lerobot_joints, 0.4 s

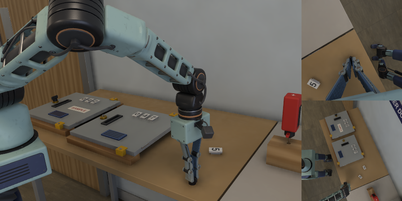R joints 73 61 59 106 -65 55 -78, 445 -246 33, 0 0 -100, -100 -8 0, 7. Torso joints 365. Base. Camera -40 -797 533, 52 78 -34, 82 -57 -7
{"j1.pos": 73.1, "j2.pos": 60.8, "j3.pos": 58.8, "j4.pos": 105.8, "j5.pos": -64.9, "j6.pos": 55.3, "j7.pos": -78.3, "grip.pos": 5, "t1.pos": 365.4, "forward.pos": 0.0, "left.pos": 0.0, "turn_left.pos": 0.0}

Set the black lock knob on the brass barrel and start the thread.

{"j1.pos": 73.5, "j2.pos": 59.2, "j3.pos": 61.4, "j4.pos": 107.8, "j5.pos": -64.5, "j6.pos": 56.8, "j7.pos": -79.1, "grip.pos": 0, "t1.pos": 365.1, "forward.pos": 0.0, "left.pos": 0.0, "turn_left.pos": 0.0}
